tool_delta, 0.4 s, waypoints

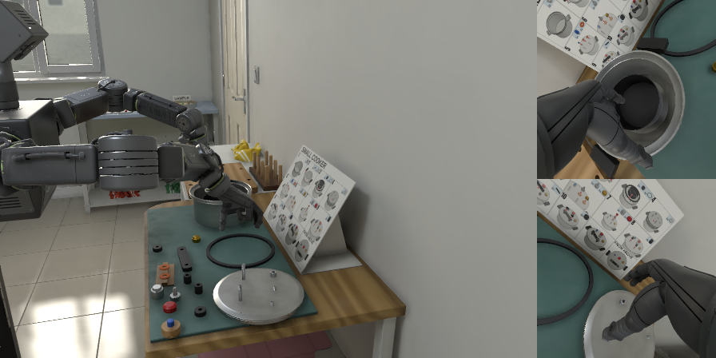R -72 471 996, 0 100 0, 97 0 26, 75, tips 13 -4 104, 20 83 105, 6 83 105, -8 34 55, -18 33 50. L -212 481 1368, -29 96 3, -95 -29 8, 59, tips 12 10 103, 13 -86 105, 5 -36 65, -8 -33 55, -18 -33 50. Base. Camera 624, 0 33 94, 100 0 0

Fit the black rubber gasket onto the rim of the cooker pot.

R500500500500500500499t500500500i500500500m500500500r500500499l500500500 L512500492503500500490t500491499i499507498m500500498r500500500l500500500 B500500500
